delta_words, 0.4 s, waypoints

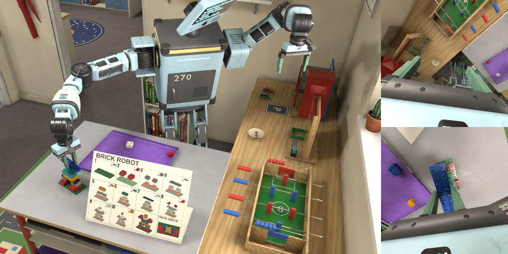R -515 1045 1144, 1 100 0, -67 1 -74, 31. L 463 663 1365, 0 100 0, -97 0 -24, 110. Base. Camera 1175, 1 59 81, 100 -3 0

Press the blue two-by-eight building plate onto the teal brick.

R left 10 down 17 near 11 ccw 7 close 30 L right 0 B500500500
